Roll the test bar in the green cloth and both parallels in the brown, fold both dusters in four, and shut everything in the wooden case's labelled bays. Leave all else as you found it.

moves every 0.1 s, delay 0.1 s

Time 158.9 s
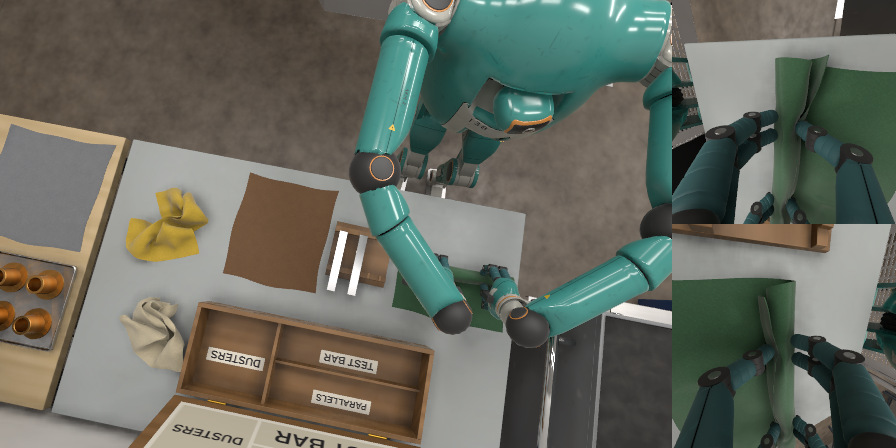C581 R553730259508591540518460590018t500481646i512515646m488516647e512662300 L587729253508592539482540410019t500521645i512486647m488486646e641659273

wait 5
R500504500 L501504499501501499500
R499504499t500505498i500497499m500497498 L502505498t500496499i500504498m500502499
R499504499500500501500t500500499i500502500m500501499 L502505498t500499500i500498499m500497500
Rt500497500i500505500m500505500 Lt500502500i500494499m500493500
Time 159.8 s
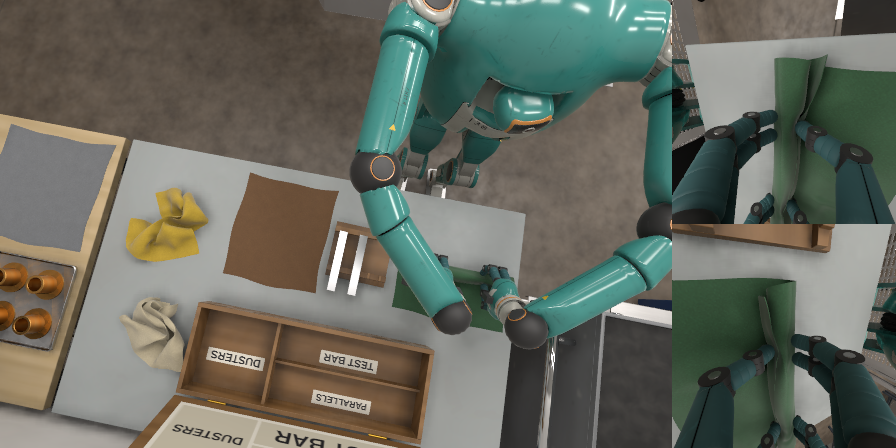C581 R553730259508591540518459590018t500481645i512516647m488516647e512662300 L587730253508591540482541411019t500521645i512484647m488485646e640660274

R500502500t500495501i500505500m500505500 L501503499i500494499m500494500
R500500500i500504500m500505500 L500500499t500502500i500495500m500495500
R500496500m500502500 L500496500m500498500
R500494500i500501500 L500494500i500499500
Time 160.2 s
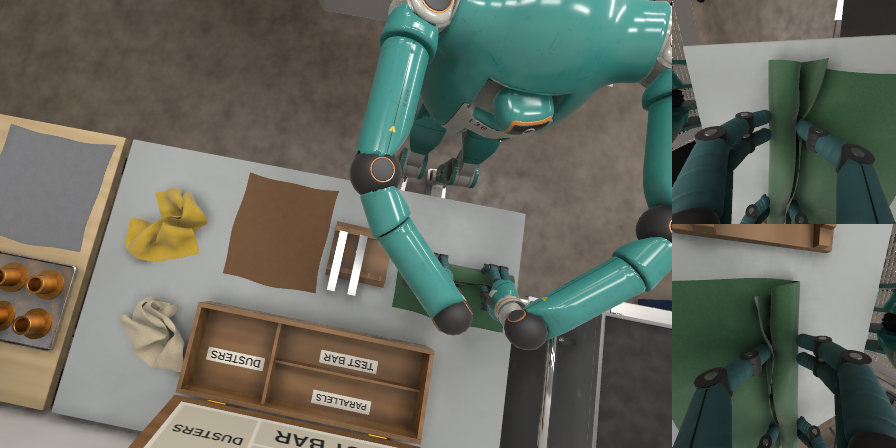C581 R553731259507592540518460590028t500477646i512522647m488522647e512662299 L587730252509591540482541410028t500523645i512478646m488478646e640660273

R500496500 L500495500
hold
hold
hold
hold
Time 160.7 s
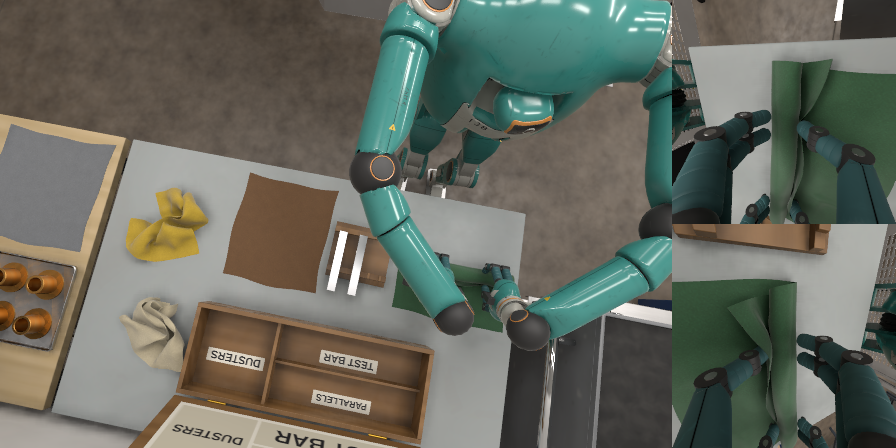C581 R553729259508592540518460590029t500477646i512522647m488522647e512661300 L587728253509591540482541410028t500523645i512478646m488478646e640659273

hold
L500502501
hold
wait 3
R500497500498500500500t500506500i500495500m500495500e495493501 L500497500498500501500t500496500i500504500m500505500
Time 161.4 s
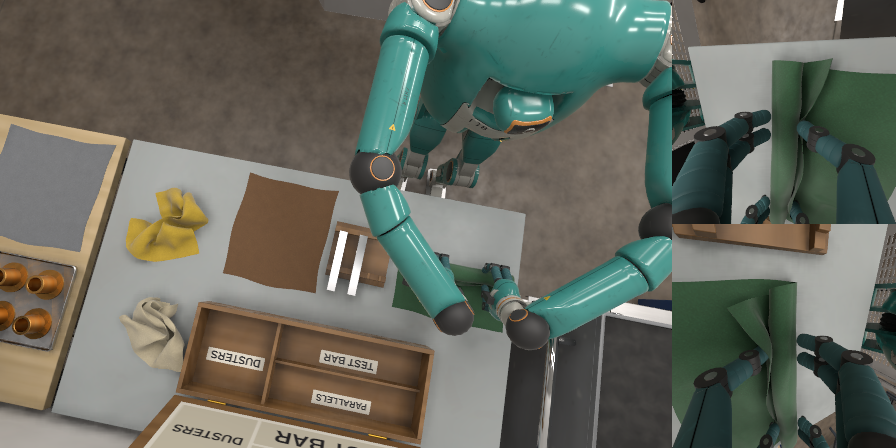C581 R553729259508592540518460590029t500477646i512522647m488522647e512661300 L587729253509591540482541410028t500523645i512478646m488478646e640659273

R500493500494500501500 L500493500494500501500
R500488500490500502500t500506500i500495500m500495500 L500488500490500502500t500496500m500505500
R500487501487500502500t500506500i500495500m500495500 L499487500487500503500t500496500i500504500m500505500
R500489501486501502500t500506500i500495500m500495500 L499488500486500503500t500496500i500504500m500505500
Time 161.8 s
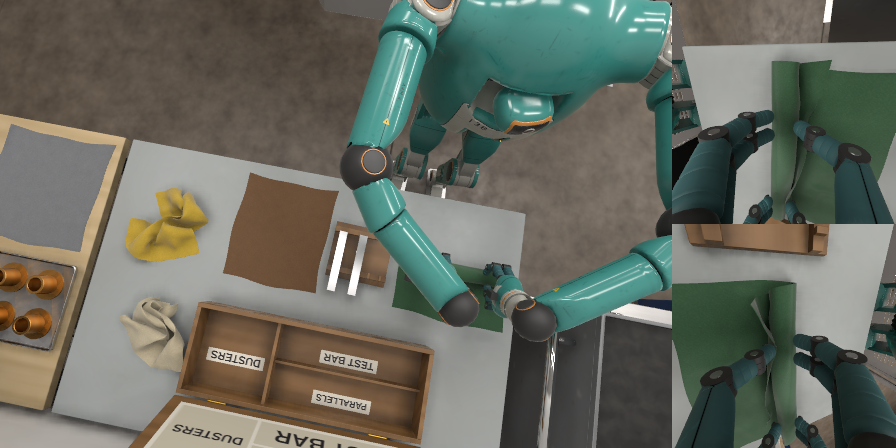C581 R553726258506595529519470594018t500483646i512517647m488517647e507657301 L587725252507595529481530407020t500519645i512481646m488483646e645655273

R500493501486501502500t500506500i500495500m500495500 L500492501486500503500t500496500i500504500m500505500
R500496501486500503500t500506500i500495500m500495500 L500496502486500503500t500496500i500504500m500505500
R500498502486500503500t500506500i500495500m500495500e487487507 L500499502486500503500t500496500i500504500m500505500
R500500502486500503500t500506500i500494500m500495500 L501500502486500503500t500496500i500504500m500505500
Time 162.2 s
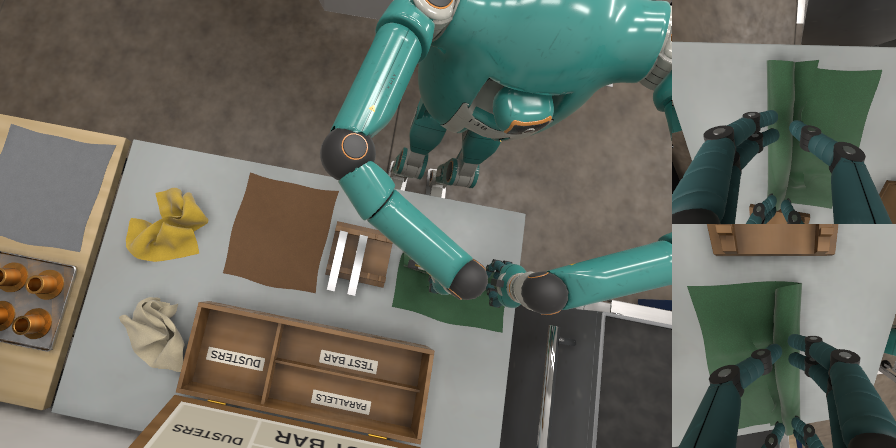C581 R553723258502600508520491598004t500490646i512512647m488512647e499651304 L587722252502600508480508402010t500514645i512486646m488488647e653648273

R500500502486500503500i500494500m500495500 L501499502486500503500t500496500i500504500m500505500e512487503
R501501503486500502500t500501500i500497500m500497500 L500500503487500503500t500496500i500504500m500505500
R500501502485500502500t500507497i500494498m500494498 L500500503486500503500t500496500i500504500m500504500
R500502503486500503500t500512493i500491495m500490495 L500501503486500503500t500496500i500504500
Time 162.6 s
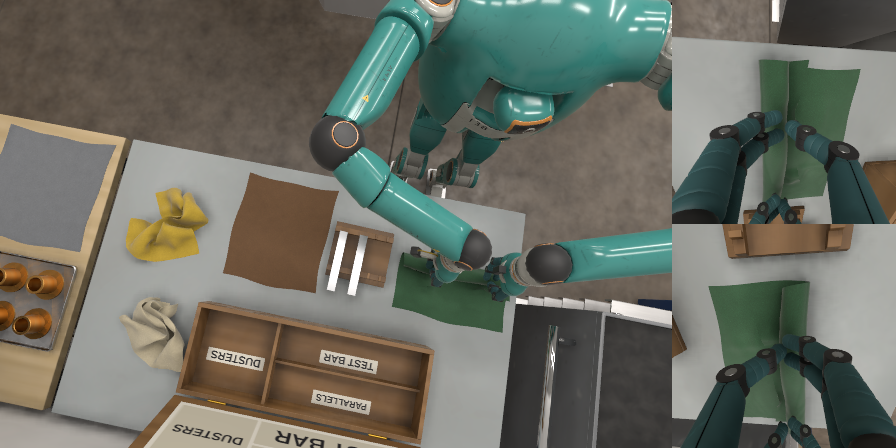C581 R553723259498599487520513597000t500494646i512506647m488507647e495646307 L587722253498599487481487403000t500509645i512491646m488494647e658643274

R500500502486500503500t500519489i500486493m500486493 L500500502486500503500t500496500i500504500
R501500502486500503500t500515491i500488494m500488494 L501501502486500503500t500498499i500502499m500503499
R501500502485500503500t500509495i500492497m500493497 L501501502486501503500t500490495i500507497m500509496
R500501502485500503500t500502499i500498499m500498499 L500501502486501503500t500482490i500514493m500516492
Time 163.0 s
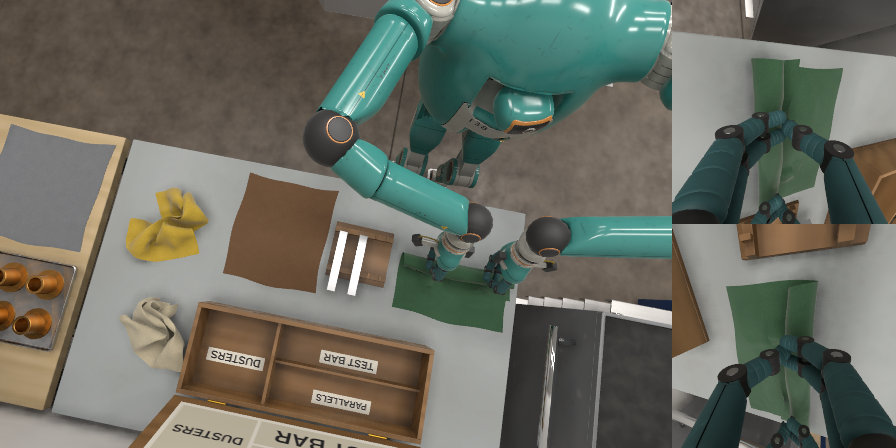C581 R553723259493594466519535592000t500499644i512504645m488504645e492645309 L587722253494594466482465408000t500506645i512494646m488496647e660641275

R500502502486500502500t500499500i500501500m500501500 L500501502486500503500t500480488i500515492m500516491e498500499
R500504501488500502500m500501500e501503499 L500504502487500503500t500488494i500509496m500511495
R499507500490500502500 L500506501489500502500t500495498i500503499m500505498
R501506499492500501500 L500507500492500501500t500502501i500497501m500499500
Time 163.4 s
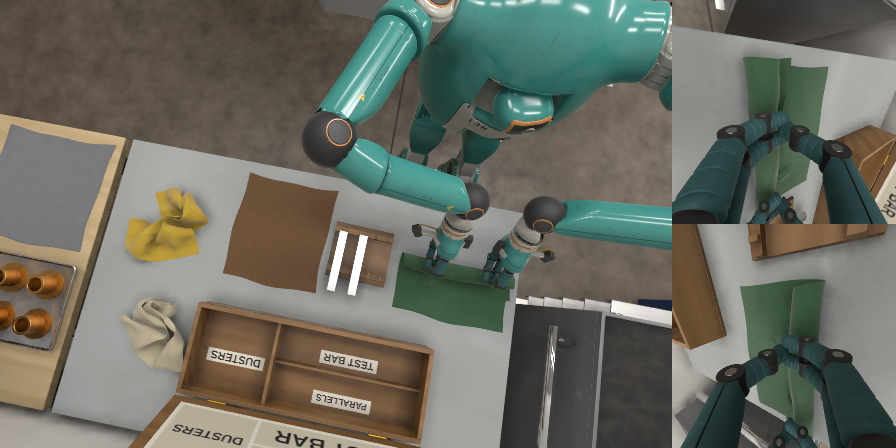C581 R553724259490585448517553583000t500497644i512505646m488505646e492646309 L587723253489585448483447417000t500502643i512497645m488498646e660642274

R501508500495500501500 L500508500495500501500t500502500
hold
Ri500499500m500499500
hold
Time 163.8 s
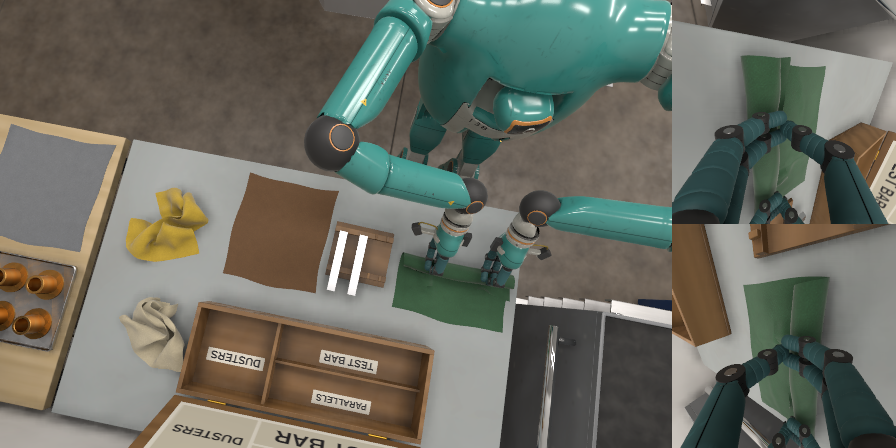C581 R553726259489581443516558580000t500497644i512505646m488506646e493648308 L587725253488581443484441420000t500505644i512495645m488497646e659644274

Li500501500
R500501500 L499501500
R499504500499500500500i500498500 L499503499
R499506499m500499500 L500506499
R499506500 L500506499
